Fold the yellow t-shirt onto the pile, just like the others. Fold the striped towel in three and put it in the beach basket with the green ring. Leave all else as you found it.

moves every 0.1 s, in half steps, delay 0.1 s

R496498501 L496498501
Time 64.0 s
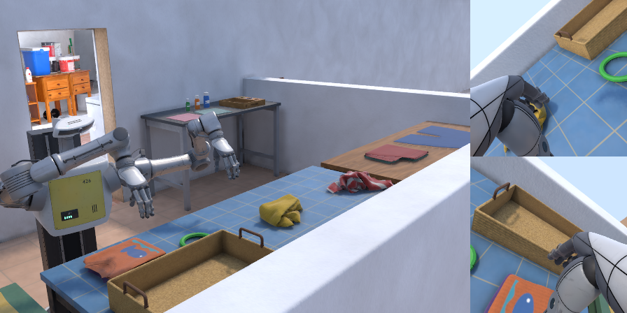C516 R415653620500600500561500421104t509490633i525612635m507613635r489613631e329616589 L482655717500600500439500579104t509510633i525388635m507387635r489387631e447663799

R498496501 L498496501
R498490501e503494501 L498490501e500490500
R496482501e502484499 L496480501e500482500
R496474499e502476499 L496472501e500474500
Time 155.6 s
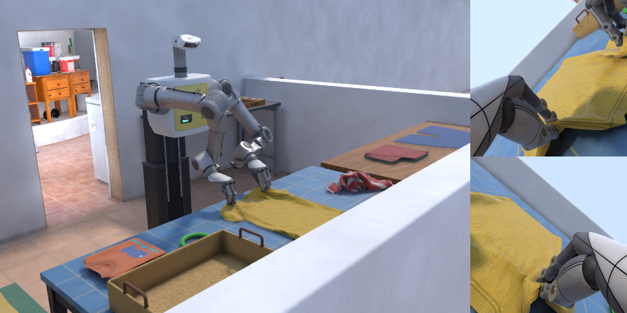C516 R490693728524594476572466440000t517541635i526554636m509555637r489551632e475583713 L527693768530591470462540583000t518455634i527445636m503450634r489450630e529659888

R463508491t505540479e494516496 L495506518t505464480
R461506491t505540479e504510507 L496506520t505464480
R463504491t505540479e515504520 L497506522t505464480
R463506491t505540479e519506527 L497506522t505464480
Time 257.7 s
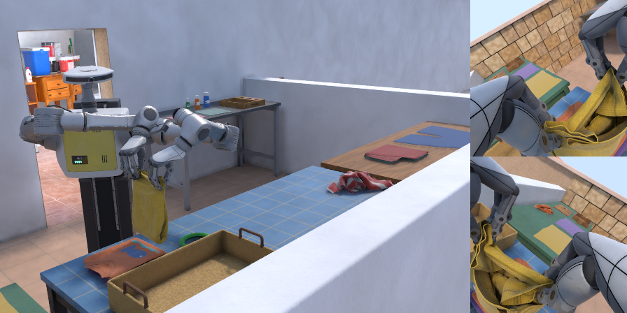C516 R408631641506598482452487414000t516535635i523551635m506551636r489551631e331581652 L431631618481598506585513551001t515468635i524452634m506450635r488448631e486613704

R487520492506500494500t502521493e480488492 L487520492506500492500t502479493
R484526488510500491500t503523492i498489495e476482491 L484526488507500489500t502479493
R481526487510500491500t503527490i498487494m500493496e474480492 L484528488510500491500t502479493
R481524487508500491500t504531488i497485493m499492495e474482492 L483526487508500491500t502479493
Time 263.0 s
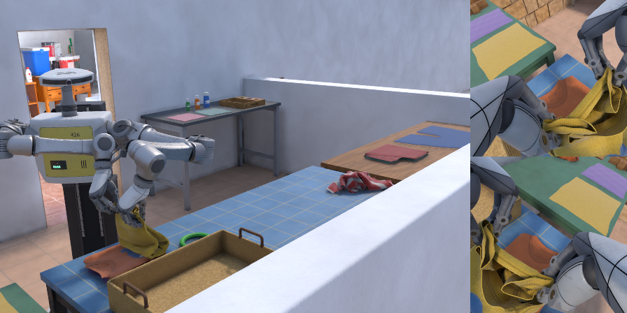C516 R391656623538592514455531417000t516536635i525551635m507551635r489551631e296594626 L415656600513592538582469548001t516467634i524450634m506450635r488448631e463616671

R480516483506500494500t502521493 L480514483506500494500t502480494
R473522475508500491500t502521493 L471520476508500491500t502480494
R470522474508500491500t502521493 L470524474508500491500t502480493
R471522476510500491500t502521493 L474522477508500491500t502480493
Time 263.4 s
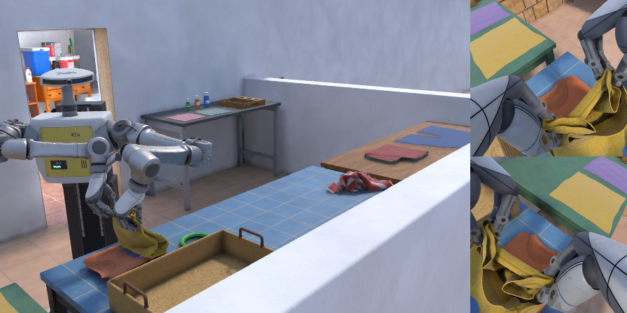C516 R388659620541590517456536418000t516536635i525551635m507551635r489551631e290597623 L412659597516589542581464546001t516467635i524450634m506450635r488448631e459618665

R474522479510500491500t502521493 L474522479508500491500t502480493
R474522477508500491500t502521493 L474520477508500491500t502480494
R473522475508500491500t502521493 L474522477507500489500t502480494
R474524477510500491500t502521493 L474524477507500489500t502480494
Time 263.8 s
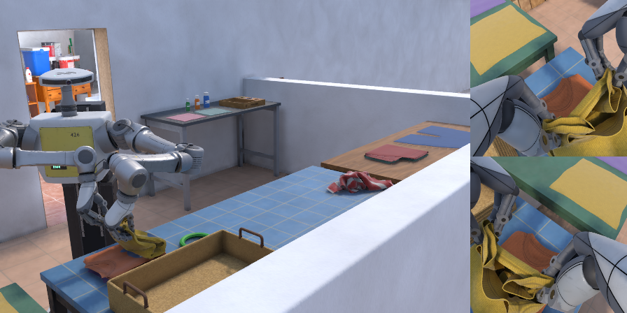C516 R383664615547585523459544420000t516536635i525551635m507551635r489551631e281604621 L407664592521585548578456544001t516467635i524450634m506450635r488448631e452621656

R477526480510500491500t502521493 L477526480508500491500t502480494
R477528482508502491500t502521493 L477526482508500491500t502479493
R477528482508502491500t502521493 L480528483510500491500t502479493
R480528483510500491500t502521493 L478528484510502491500t502480494
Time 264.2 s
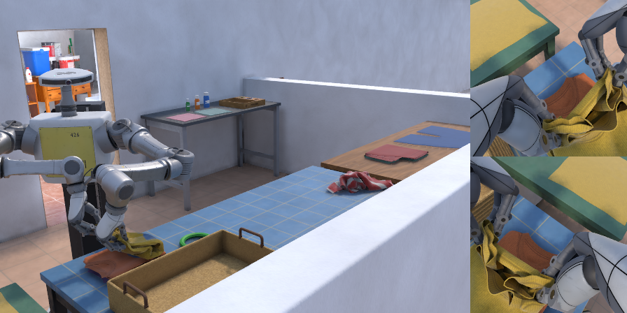C516 R378670610552580529461552424000t516536635i525551635m507551635r489551631e273610619 L402670587527581553575448541001t516467635i524450634m506450635r488448631e444623648

R479528481510500491500t502521493 L477526482508502491500t502479493
R477528482508500491500t502521493e473526500 L477526482507500489500t503475492i497511495m500506497
R478528484508500491500t502521493 L480528483508500491500t502478493i498509496m500505497
R481528485510500491500t502521493 L482528485508500491500t502477492i498510495
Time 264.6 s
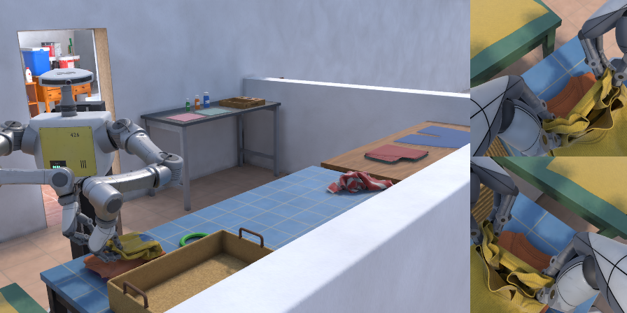C516 R374676606557575534465560428000t516536635i525551635m507551635r489551631e266617619 L398676583532574559571440537001t516467635i524450634m506450635r488448631e435625642

R486528488510500491500t502521493 L484530488508500491500t502477492
R486530490508500491500t502521493 L484530490508500491500t503475491i496510495m499506496
R487530492508500491500t502521493 L487530492508500491500t502480494i496507497m499505497
R489520493t502521493 L490518495t502481494
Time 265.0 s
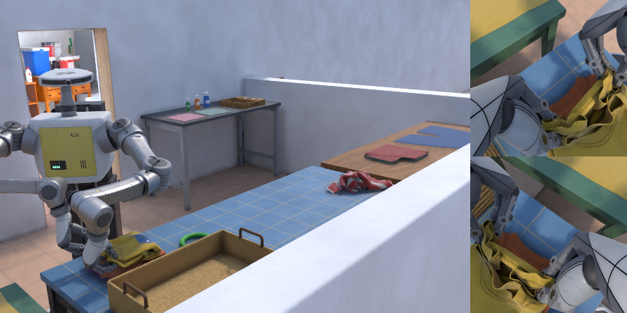C516 R371683603562568539469566432000t516536635i525551635m507551635r489551631e260623620 L395683580536568563567434533000t516466635i527451634m507449635r488448631e425628636

R495508497t502521493 L496506499501502497500t502481494
Rt502521493 Lt502481494i496507497
R499498504t502521493 Lt502480494
Rt502521493 Lt502480494
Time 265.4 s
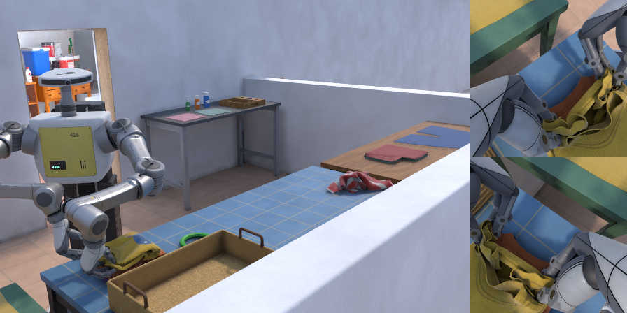C516 R370686602564566540471569433000t516536635i525551635m507551635r489551631e259626621 L394686579539566565566431530000t516466635i526450634m507449635r488448631e421629634

Rt502521493 L497498503t502480494
Rt502521493 Lt502481493i497508496
R497496503t502521493 Lt502481493
Rt502521493 Lt502481493
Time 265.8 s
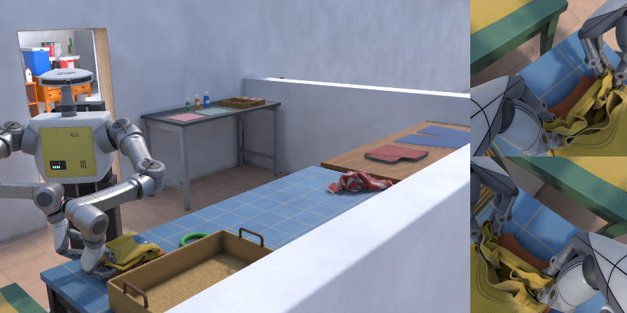C516 R370686602563566540471568433000t516536635i525551635m507551635r489551631e259626621 L394686579539566565566431531000t516466635i525450634m507449635r488448631e421629634

Rt502521493 Lt502481494
Rt502521493 Lt502481494
Rt502521493 Lt502481494
R499492504t502521493 L499492504498500501500t502481494
R506474511499500503500t502521493 L506474511494500502500t502481494
R511458515496500506500t502521493 L512456517493500504500t502481494
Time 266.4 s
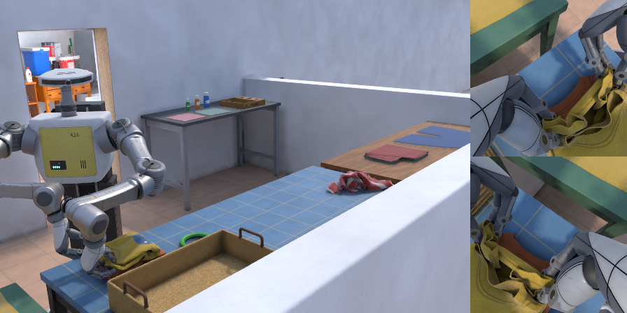C516 R370685602564566540471569433000t516536635i525551635m507551635r489551631e258626621 L394685579538566564566432531000t516466634i525450634m507449635r488448631e422629635

R517450520492500507500t502521493 L518448522494498506500t502481494
R517448520494500506500t502521493e525458494 L515448520494498506500t502480493m499506497e537470517
R514448518494500506500t502521493 L514448518494500506500t502476492i496511495m499507497e534462514
R514450517494500506500t502521493 L514448518494500506500t502479493i497510496m499506497e532460513
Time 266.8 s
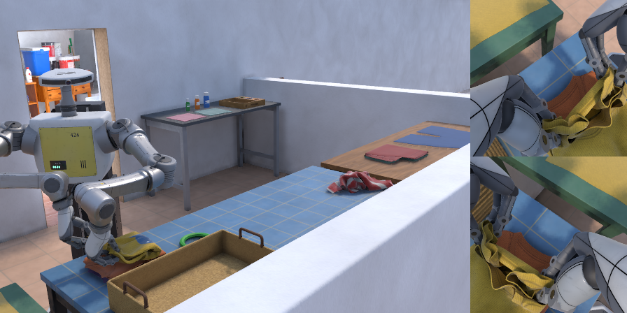C516 R374676606561570537468564431000t516536635i525551635m507551635r489551631e263618620 L397676583536571561568436535000t516466634i525450634m507449635r488448631e432624639

R514450518494498506500t502521493 L514448518494498506500t502480494i497509496e531468517
R517450520494498508500t502521493 L515448520494498506500t502480494e529474518
R521448525492500509500t502521493 L521446525492500509500t502480494e536476528
R526444529490500509500t502521493 L527446531490500509500t502479493
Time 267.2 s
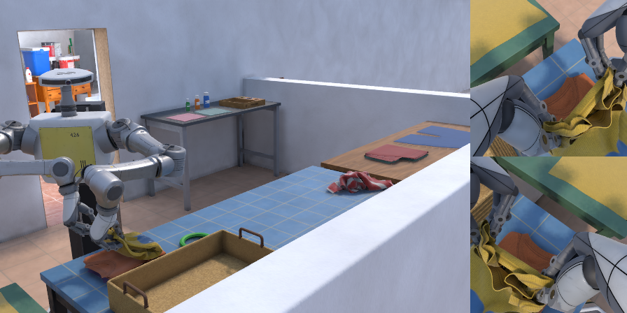C516 R377666609556575534465559427000t516536635i525551635m507551635r489551631e268609619 L401666586532576557571441538000t516467635i525451634m506449635r488448631e440617644

R528442533490500509500t502521493 L528444533491500511500t503475492i497510496m500506497
R528444535490500509500t502521493 L528444533493500511500t503471489i496512494m500507496
R528446533490500509500t502521493 L528444533492500509500t504468487i495514493m499508495
R527446531490500509500t502521493 L528444533490498509500t504465485i494516492m499510494
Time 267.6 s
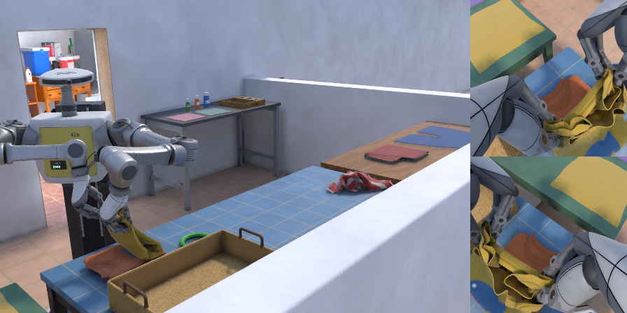C516 R383654615551581528461551424000t516536635i525551635m507551635r489551631e278599620 L407654592526582551576449542000t516466635i526450634m507449635r488448631e450611653

R528444533490498509500t502521493 L527444531490498509500t505462483i493518491m499511494
R528446533490498508500t502520493 L528446533492500509500t505462482i493519490
R528454535493500504500t502520493 L528454535496500506500t504466485i495517491m502507496
R528460535497500503500t502520493 L528460535499500503500t503470488i495515493
